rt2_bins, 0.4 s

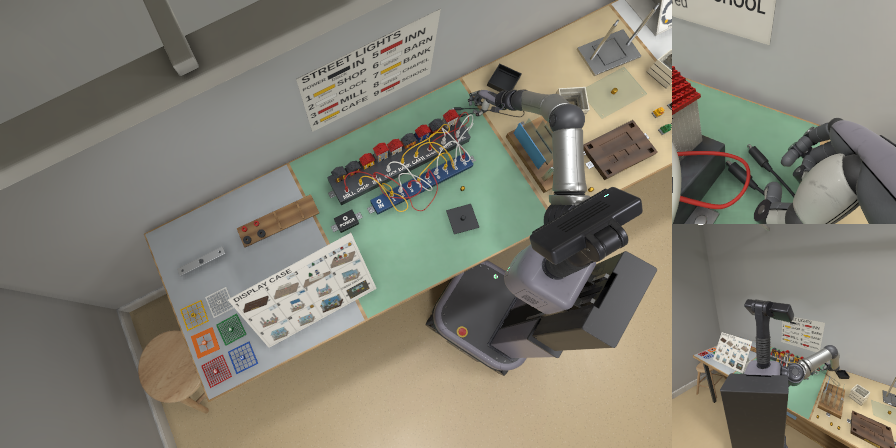R 505 -487 39, 33 48 -81, 83 -56 0, 11, tips 14 23 90, 14 56 91, 5 37 62, -8 33 55. Base. Camera 295 443 1687, 22 -17 -96, -82 -56 -9

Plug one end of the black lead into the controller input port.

0 128 129 126 128 128 126 220 128 128 128 128 128 128 128 128 128 128 128 128 128 128 128
